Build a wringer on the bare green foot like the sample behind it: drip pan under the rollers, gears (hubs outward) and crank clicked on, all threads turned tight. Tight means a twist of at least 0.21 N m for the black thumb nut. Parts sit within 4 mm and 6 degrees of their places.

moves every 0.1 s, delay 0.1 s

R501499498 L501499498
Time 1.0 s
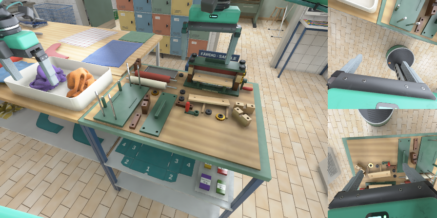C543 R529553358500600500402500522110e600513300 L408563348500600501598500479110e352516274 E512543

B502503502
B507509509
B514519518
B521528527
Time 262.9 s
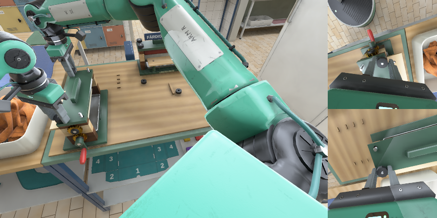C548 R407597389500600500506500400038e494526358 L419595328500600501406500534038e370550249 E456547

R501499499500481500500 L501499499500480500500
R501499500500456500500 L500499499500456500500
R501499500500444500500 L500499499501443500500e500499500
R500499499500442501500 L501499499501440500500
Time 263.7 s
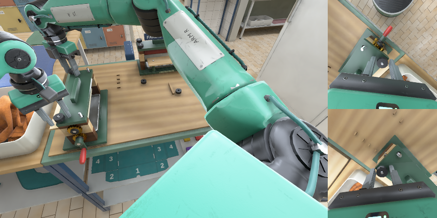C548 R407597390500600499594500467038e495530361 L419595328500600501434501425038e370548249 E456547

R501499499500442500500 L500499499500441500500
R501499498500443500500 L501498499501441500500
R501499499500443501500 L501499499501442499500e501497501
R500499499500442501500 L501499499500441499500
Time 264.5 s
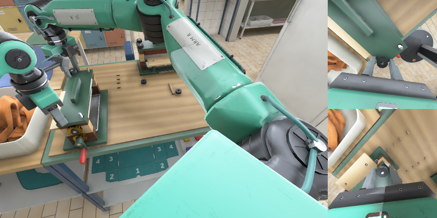C548 R407597390500600500525500597038e497535363 L419595328499600501583501444038e371545249 E456547

R501499499500443500500 L501500499501441499500
R501498499500443500500 L500499499501442499500
R501499498500443500500 L500499498500442499500e501495500
R500499499500443501500 L500499499500442499500
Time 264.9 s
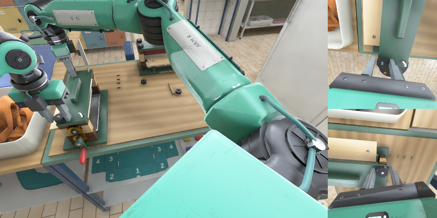C548 R407597390500600500446501584038e497537363 L419595328500600502597500524038e371543248 E456547

R501499499500442501500 L501499499500441500500
R501498499501446500462 L501499499500444500462e502494501
R501499498501465500500 L500499499500464500500
hold
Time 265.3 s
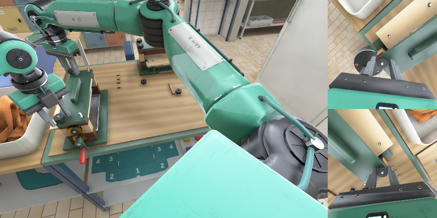C548 R407597390500600500403500523029e497539364 L420595328499600501551500586038e371540248 E456547

hold
hold
hold
hold
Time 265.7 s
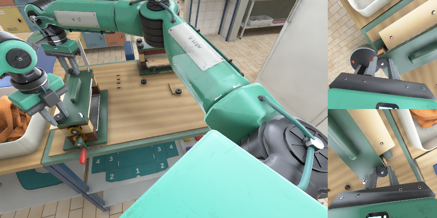C548 R408597390500600500402500518028e498539364 L419595328499600501547500588029e371539248 E456547

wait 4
L502498498
hold
hold
R501499498500524500500 L502498498501524500500
R501499498500546500500e495496496 L502498498501548500500
R500499498500558500500 L502498498500561500500
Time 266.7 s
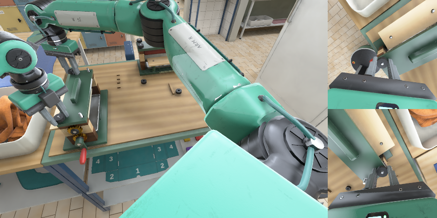C548 R408597390500600500404500528028e498539364 L420595328499600501556500583029e371540248 E456547

R500499498500558500500 L502498498500562500500e500507502
R500499498500558500500 L502498498500561500500
R500499498499557500500 L502498498500561501500
R500499498499558500500 L501498498500561501500e501506503
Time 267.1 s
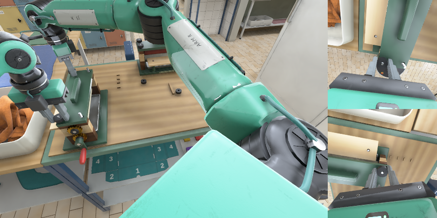C548 R408597390500600500455500590028e497536363 L419595328500600502599500512029e371543248 E456547

R500499498500558500500 L501498498500561501500
R500499499500557500500 L501498498500561501500
R500499499500554500500 L501498498500558502500e501504502
R500499499500539500500 L501498498500541502500
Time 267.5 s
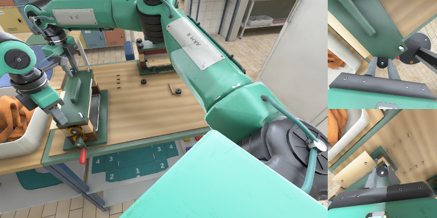C548 R408597390500600500535500594028e497535362 L420595328500600501573501432029e370546248 E456547

R500499499500523500500 L500498498500523501500
R500499499500513500500 L500498498500513501500
R500499499500511500500 L500498498500512501500
R500499499500511500500 L500498499500511501500
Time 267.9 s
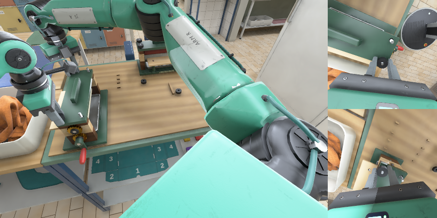C548 R407597390500600500570500571028e496534362 L420595328500600501539501408029e370546249 E456547

R500499499500513500500 L500498499501512500500
R500499499500520501500e495499498 L500498499501519500500
R500499499500526501500 L500498499500525501500
R500499499500499500500 L500499499500499500500
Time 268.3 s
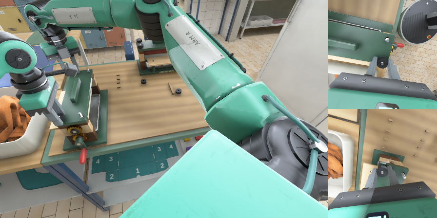C548 R407597390500600500584500555028e496533362 L420595328500600501520501402029e370547249 E456547

hold
hold
hold
hold
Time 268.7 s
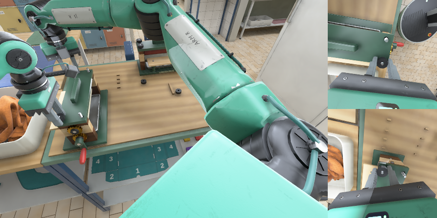C548 R407597390501600500583500555028e496533362 L420595328500600501520501402029e370548249 E456547

R501499499500512500500
R501499499500524500500
R501499499500530500500
R501499499500530500500
